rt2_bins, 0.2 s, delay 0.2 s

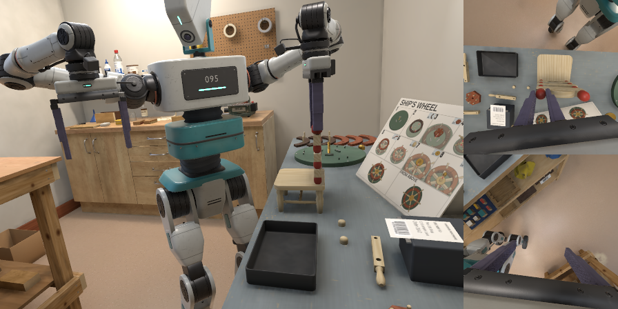R 284 -389 246, 0 0 -100, 0 -100 0, 128. L 508 114 247, 1 -1 -100, -83 56 -1, 26. Base. Camera 1087 -444 392, -86 45 -25, 48 87 -9

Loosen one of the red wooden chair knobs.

0 128 128 128 128 128 128 0 129 128 128 128 128 182 254 128 128 128
